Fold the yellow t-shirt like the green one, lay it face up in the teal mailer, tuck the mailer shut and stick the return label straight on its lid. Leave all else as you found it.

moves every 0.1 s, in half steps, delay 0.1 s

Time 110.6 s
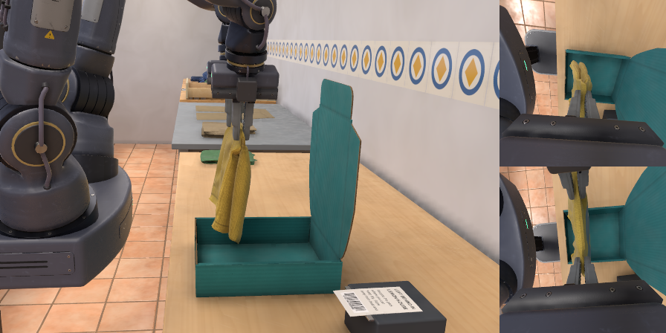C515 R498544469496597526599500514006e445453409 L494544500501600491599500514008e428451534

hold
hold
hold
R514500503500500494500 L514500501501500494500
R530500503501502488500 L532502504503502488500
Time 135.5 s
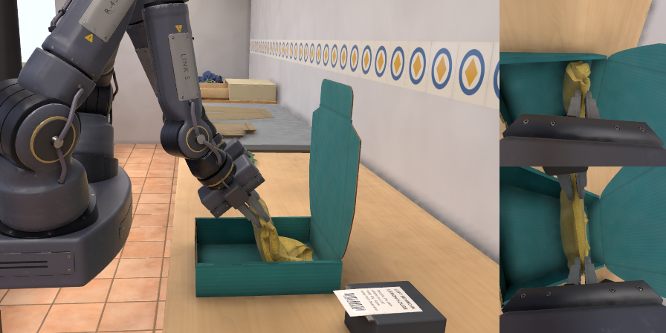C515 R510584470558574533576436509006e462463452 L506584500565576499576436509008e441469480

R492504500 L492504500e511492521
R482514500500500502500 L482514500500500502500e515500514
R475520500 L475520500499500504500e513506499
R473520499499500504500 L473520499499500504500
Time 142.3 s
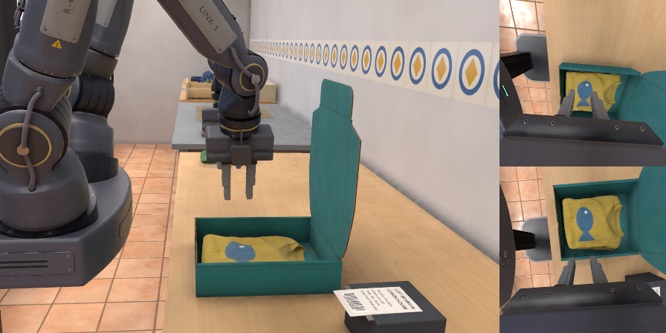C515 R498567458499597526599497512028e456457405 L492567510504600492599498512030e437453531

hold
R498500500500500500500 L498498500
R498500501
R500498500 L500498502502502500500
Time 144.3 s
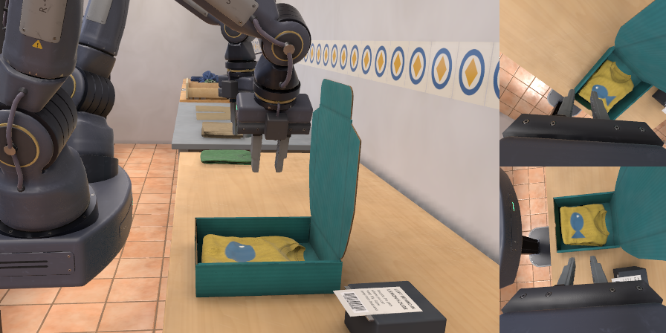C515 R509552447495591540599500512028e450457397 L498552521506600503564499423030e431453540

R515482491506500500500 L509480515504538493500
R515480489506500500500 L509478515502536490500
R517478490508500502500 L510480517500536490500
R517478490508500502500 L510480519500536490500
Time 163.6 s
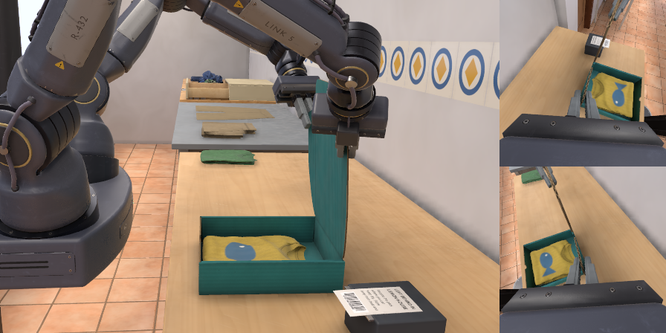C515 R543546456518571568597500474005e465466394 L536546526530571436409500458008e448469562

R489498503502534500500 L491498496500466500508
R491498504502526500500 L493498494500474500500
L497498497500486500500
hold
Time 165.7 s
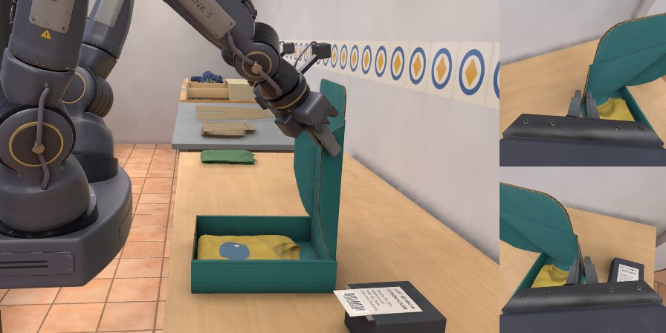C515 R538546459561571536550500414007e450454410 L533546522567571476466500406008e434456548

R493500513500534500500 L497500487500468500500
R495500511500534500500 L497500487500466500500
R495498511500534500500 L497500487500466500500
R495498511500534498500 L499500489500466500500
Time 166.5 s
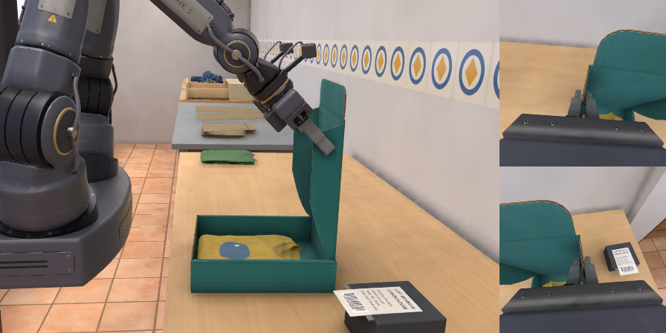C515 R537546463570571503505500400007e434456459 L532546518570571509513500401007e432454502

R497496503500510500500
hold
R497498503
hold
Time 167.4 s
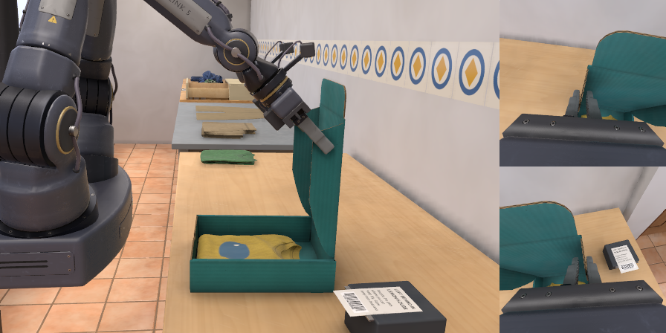C515 R537546464571571502503500400021e433457462 L532546517570571511515500401020e432455499

R496498507500492500500 L500498494500508500500
R496498507500492500500 L500498492500508500500
R496498507500494500500 L498498491500506500500
R496498507500496500500 L498498491500504500500
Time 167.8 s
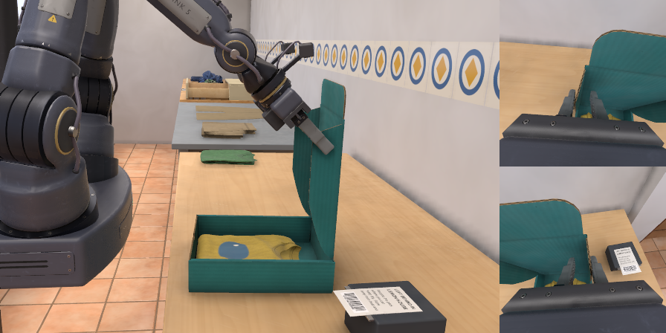C515 R536546465571571506509500400029e434455456 L533546516570571506509500400028e432454505

R498498510500496500500 L499498489500504500500
R497498512500496500500 L499498487500504500500
R497498514500496500500 L499498487500504498500
R497498514500494500500 L499498487500504498500
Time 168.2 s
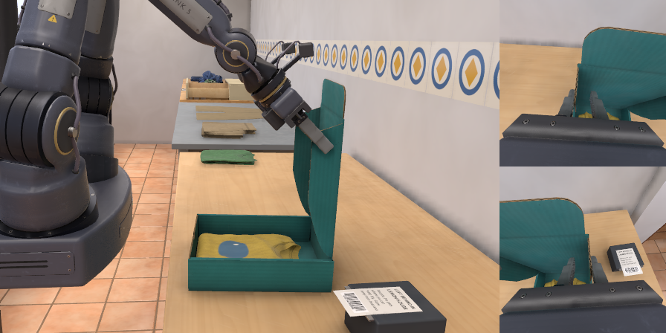C515 R536546466570571508511500401029e434455456 L533546514570571505507500400028e432454505

R496498516 L500498485500506500500
R496498516500494500500 L500498484
R496498516 L500498485500506500500
R495498511502494500500 L497498487500506500500
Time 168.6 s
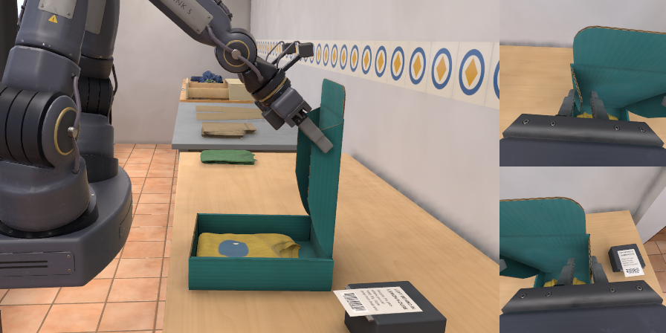C515 R536546468570571509513499401029e434455456 L533546513571571504505500400029e433454505

R496498509 L498498491498506500500
hold
hold
hold
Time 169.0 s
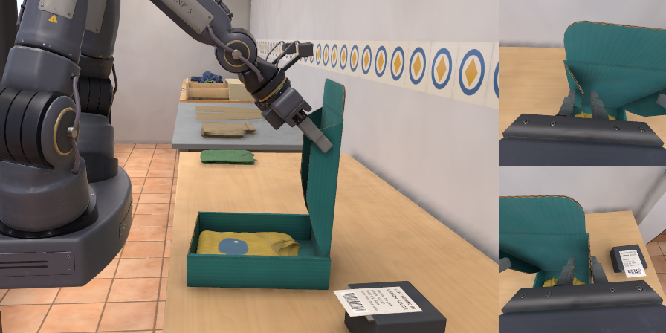C515 R536546468570571510515500401029e435455455 L533546512571571502502500400028e433453507

hold
hold
R499498498500498500507 L497498503500500500508
R498498491500498500516 L496498509500500500517
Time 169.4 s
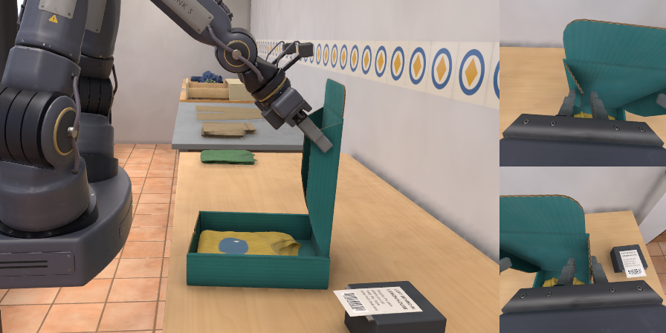C515 R536546468570571511515500401029e435454454 L533546512571571502502500400028e433453508

R499498487 L497498514
R499500487500500500525 L497500514500502500525
R499500487 L497500512
R499498487500500500508 L497498512500500500508
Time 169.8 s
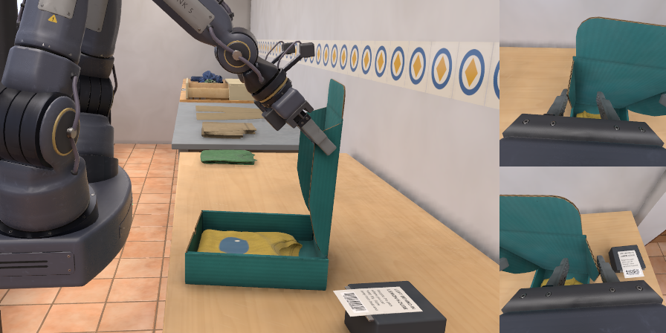C515 R536546466570571511516500401054e436454452 L533546515571571501502500400053e433453510

R499498489 L496498507
R498498491500500500508 L497498505500500500509
L497498503
hold
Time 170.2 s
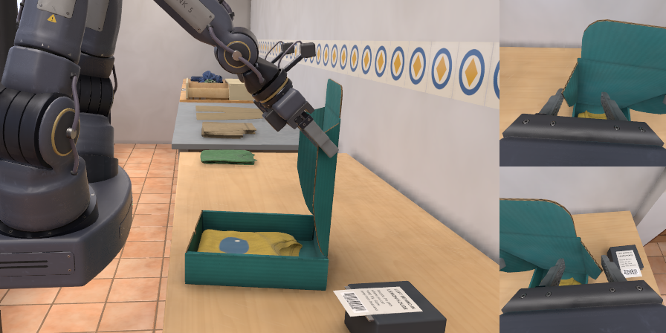C515 R537546464570571511516500401070e437453449 L533546516571571501502500400070e433452512

R499498498
hold
hold
hold
R498500491500500498510 L498500508500500500510
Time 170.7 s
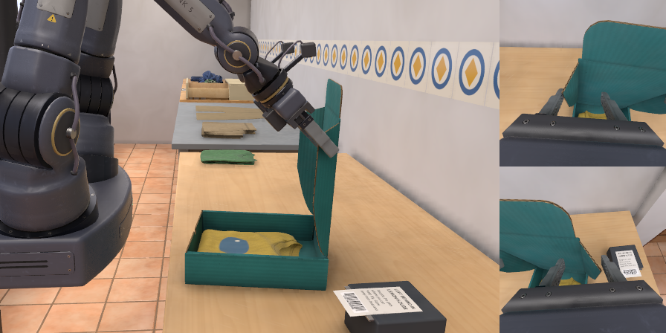C515 R537546464570571511516500401070e437453449 L533546517571571501502500400070e433452513

R500500485500500498520 L496498516500500500520
R500498482 L495498519
R498498485500500500530 L496498516500500500530
R497498487 L497498512
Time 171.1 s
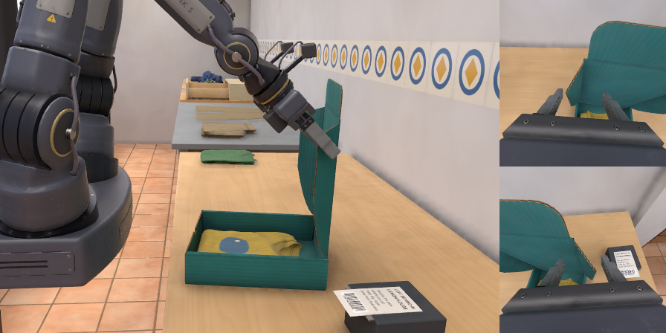C515 R537546461570570511516500401070e438452446 L533546519570571501502500400083e433452515

R499498489500500500526 L498498510500500500513
R500498492 L499500506
L499500504
L498498501
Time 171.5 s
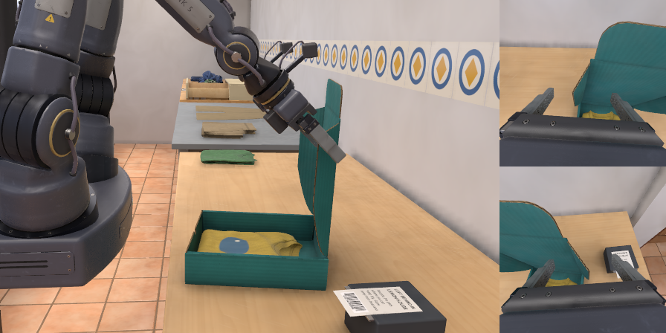C515 R537546459570571511516500401109e438452444 L532546521570571501502500400110e433452518

R498498500
hold
hold
hold
R481486493500496500495 L479482501500502500495
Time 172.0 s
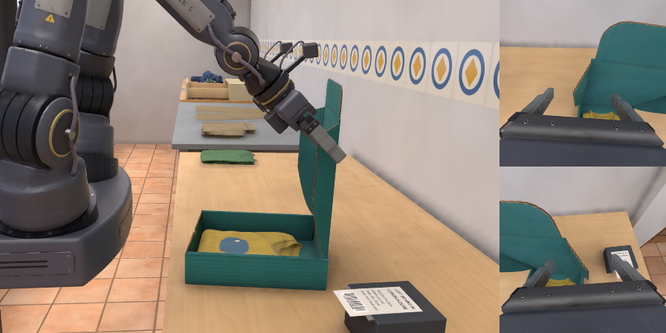C515 R537546459570571511516500401109e438452444 L532546522570571501502500400110e433452518

R462474486500494500490 L463466501500506498490
R452466484500494500500 L452458500500508498500
R457468489500494500494 L456462501500508500485
R467472492500492500500 L465468501500506502500
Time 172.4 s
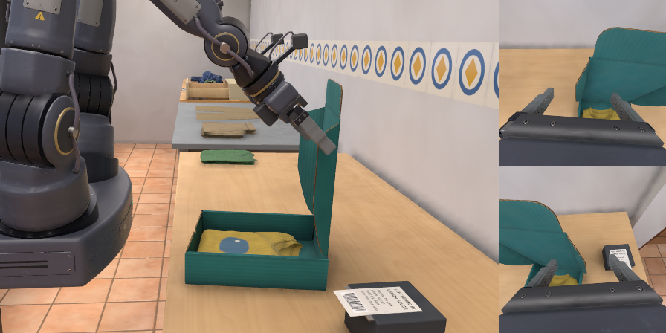C515 R531542457570571514519500402099e431450439 L526541522571570499498500400110e424449520

R471474493500492500495 L470472503500506500490
R476472496500494500500 L477476502500506500500
R484470500500492502492 L484480504500508500491
R491470504497486505500e482500489 L492486506503516505500
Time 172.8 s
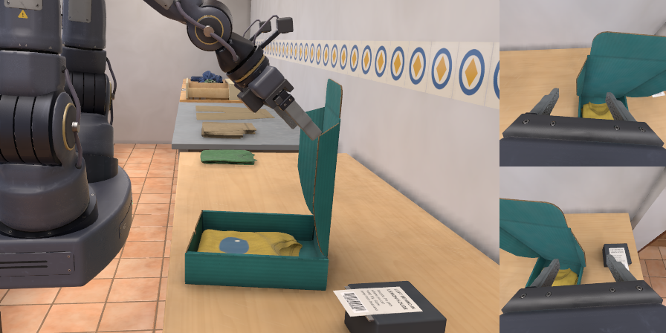C515 R525535456568571518525500403084e421448432 L520534523570571495492500400084e414448524

R494470507493480511493e492500490 L498490510506526510491
R497468514491478512500e501498488 L502492517507530512500
R498468518491476512493e507498487 L502490523507532512492e514504534
R497468522491476512500e512500493 L501490527505532512500
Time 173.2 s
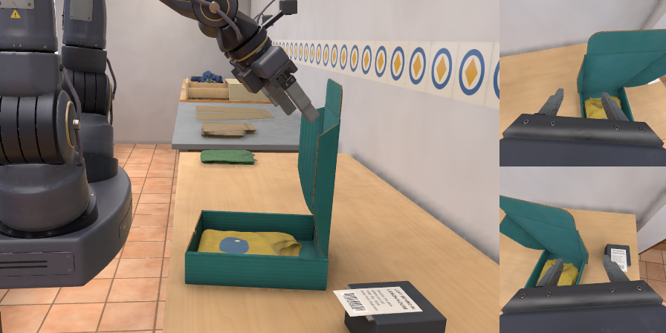C515 R524529458560576523539498408069e421448429 L520532525563576485474503403066e415449533

R496468526490476514493 L501490529505532512491
R497468530492478515500 L502492533505530512500
R498470532493478513493 L504494534507530512492
R497470536493476513500 L504496534507530512500
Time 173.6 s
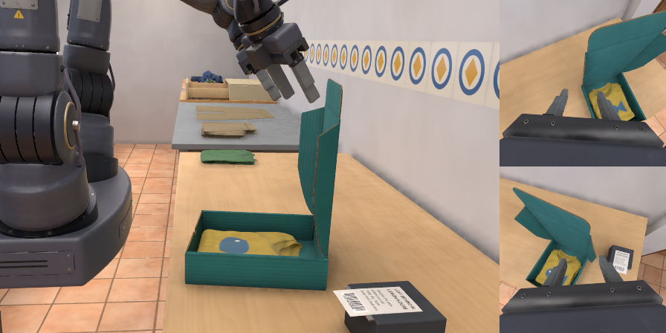C515 R524523463549583527553497415061e423448429 L520531531553581476455503411055e419449536

R497474536493476513493 L503496530507530512491
R497476536493476513500 L503496528507532512500
R500480533491476512493 L504496524505530512492
R499482531491476512500 L506498518505530512500
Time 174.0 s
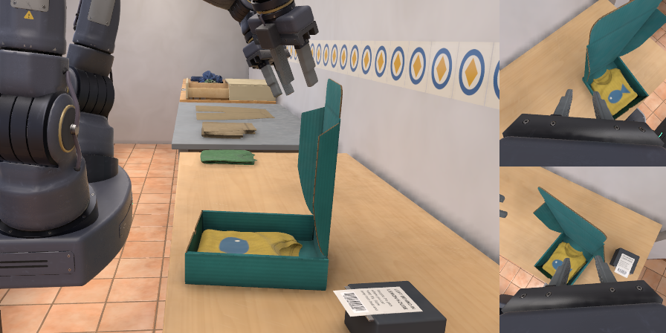C515 R524517472534589530569498427041e430449434 L522530539537587469433502426032e431452536

R499486529493476513500 L505498512507530512495
R499490527489476510500 L504498507508528508500
R502494523488476507497 L503500503509528504496
R506494524486476505500 L504502501510526502500
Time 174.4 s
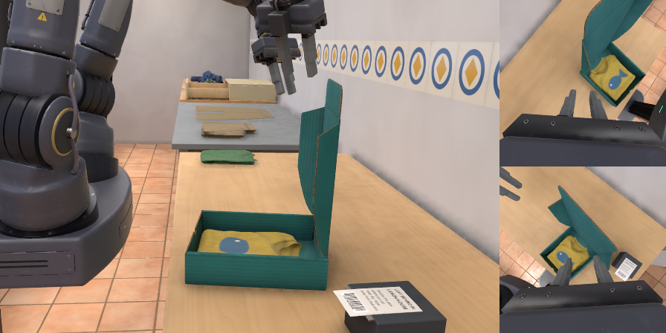C515 R524515477522593528579499439040e436450439 L523530541525591467420500440025e438454535

R511494523486474505500 L506504500510526502496
R515496522486474505500 L508504502509526504500e534514488
R517496521486476505497 L508506502509526504495
R521494522486476505500 L506508500512526503500
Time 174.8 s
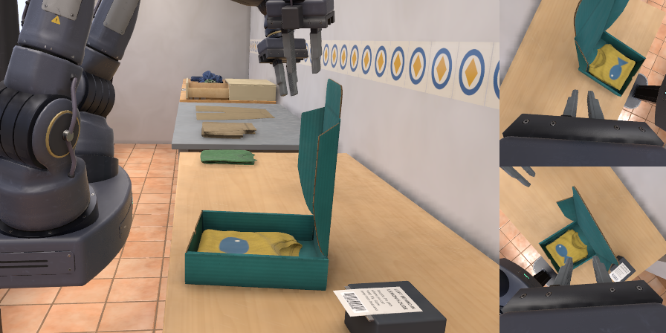C515 R527514482514597522589497455037e443454446 L525531542516594469410502457017e444456534

R523494522486476505500 L506508500510526502497
R526496521486476505500 L509510498510526502500
R528496519486474505497 L510512500510526502500
R532498520486474505500 L511512499510528502500
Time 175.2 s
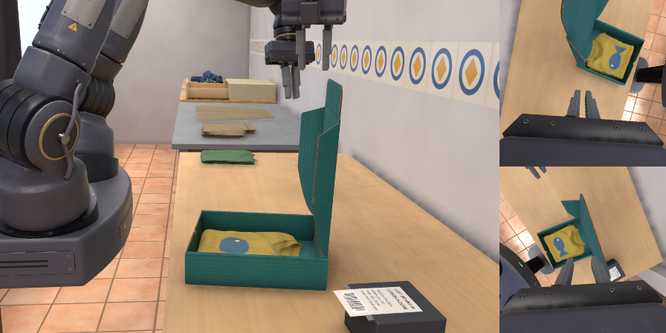C515 R533513488506599512597497475031e457462455 L527533542508596475402502478009e451460532

R532498520486474505500 L510514500510528502491
R534498521486474505500 L509514498510526502500
R531498518487476503500 L509514498510524502500
R518500509491486502500 L505508497506516501500
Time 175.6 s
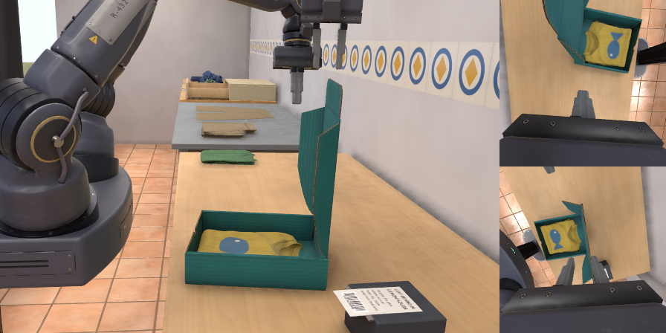C515 R539513492501600504600499492031e468471460 L529536542502598480400501496000e455462531

hold
hold
hold
hold
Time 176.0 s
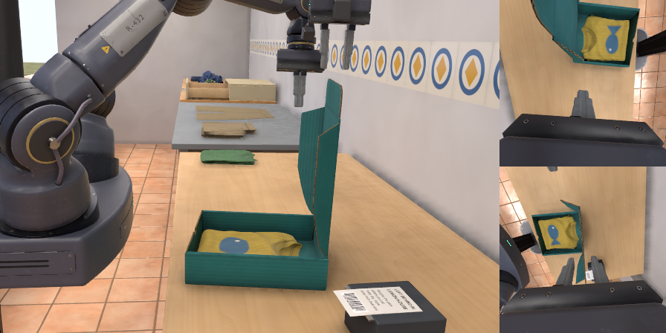C515 R542513493500600500600500498031e474477461 L530537542500598482400500503000e456464531

hold
hold
R497500497 L499498498
hold
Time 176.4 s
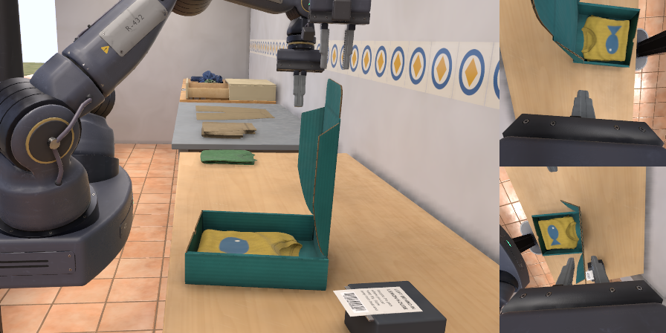C515 R542513493500600500600500498031e474477461 L530538542500598482400500503000e456464531

hold
R499498498
hold
R497508497 L499498498502500500500
R497520497
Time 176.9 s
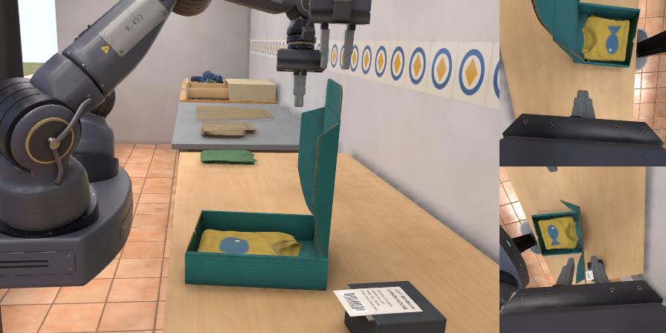C515 R542513493500600500600500498031e474477461 L530538542500598482400500503000e457464531

R499532498500500500492 L497498497500500500500
R499542498e487496511
R499542498500500498482e487496511
R499538498e490498508
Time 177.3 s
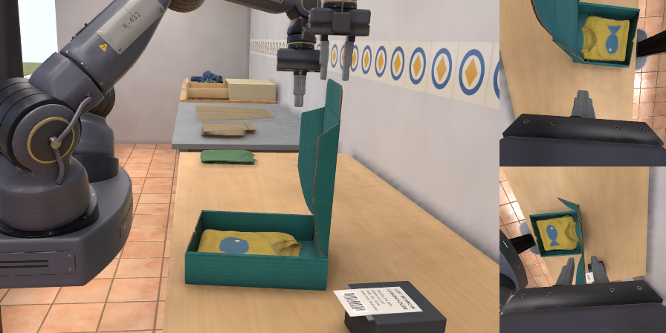C515 R542519493499600500600500498031e471476462 L530537542500598483400500502000e457464531

R499528498500500500487
R496518499
R496510499
hold
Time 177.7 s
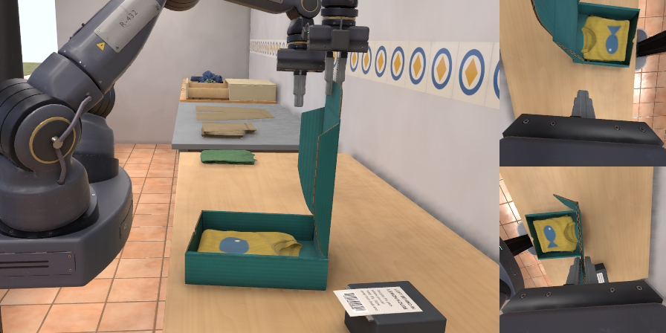C515 R542526493500600499600500498008e470475464 L530537542500598482400500503000e456464531

hold
hold
hold
Re510496484
Re516492471
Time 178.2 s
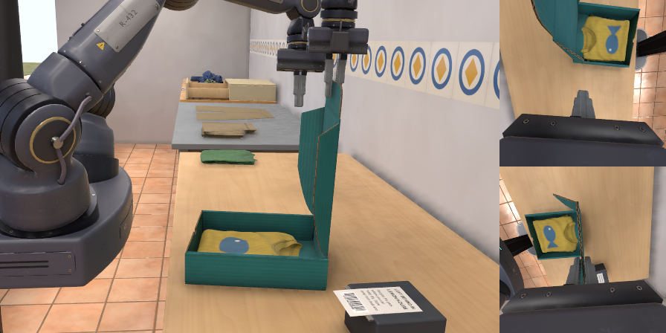C515 R542527493500600499600500498008e469475464 L530537542500598482400500503000e456464531

Re516494469
Re515498473
Re517500475
Re517502475
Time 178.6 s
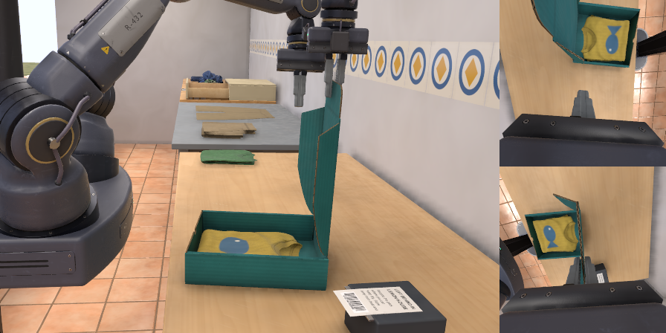C515 R542527493500600500600500498008e472473458 L530537542500598482400500502000e457464531

Re517504473
R499498498501500496500
R497498497500500492500
R492498500500500485500
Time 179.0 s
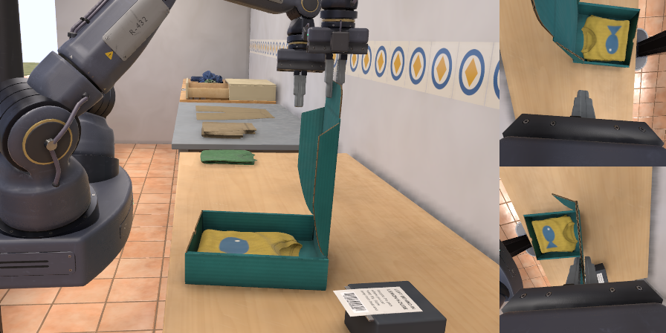C515 R542527493503600500600497498008e473472452 L530538542500598483400500503000e456464531

R492498500500500477500 L498498500
R490500498501500473500
R490500498501500469500
R492500498500500467500
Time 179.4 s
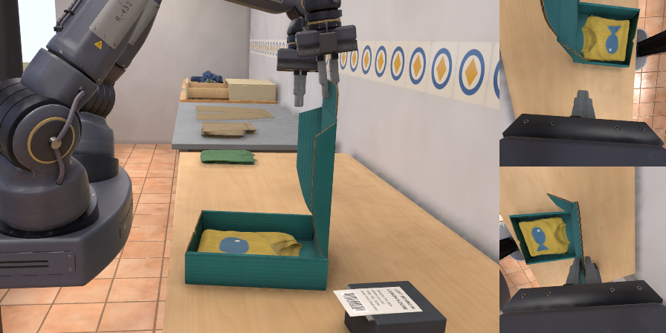C515 R541527493518598500598482498008e466465450 L530537542500598482400500502000e457464531

R492502498499500463497
R490502498497500462500
R490504498497500462500
R492506498499500463507
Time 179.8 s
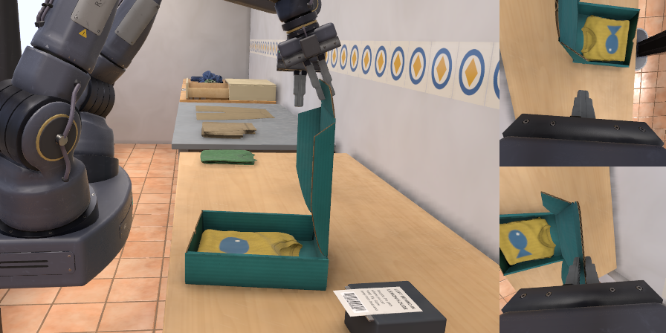C515 R539527493544590499590456498008e454458448 L530537542500598482400500503000e457464531

R495504497500500461500
R492502498500500461500
R490502500498500458500
R492504500498500460500e438506550
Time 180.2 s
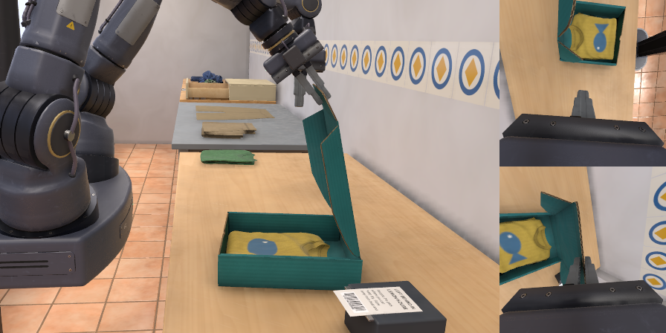C515 R538529493569572498572431498008e439454452 L530537542499598482400500503000e457464531

R492504500500500461500
R494506499500500461500
R494506500500502461500
R494506499499502463500
